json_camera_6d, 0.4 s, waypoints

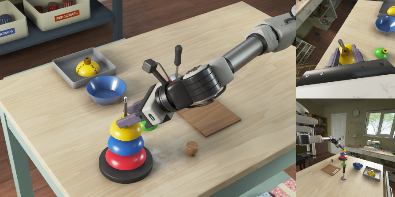R -53 44 1130, -74 34 58, 32 -57 75, 38. Base. Camera 883, 2 -79 -61
{"arm": {"position": [-0.053, 0.044, 1.130], "rotation": [-0.584, -0.748, -0.315, 0.325, -0.571, 0.754], "gripper": 0.038}, "base": [0.000, 0.000, 0.000]}

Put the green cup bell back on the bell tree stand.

{"arm": {"position": [-0.036, 0.036, 1.116], "rotation": [-0.584, -0.748, -0.315, 0.325, -0.571, 0.754], "gripper": 0.038}, "base": [0.000, 0.000, 0.000]}
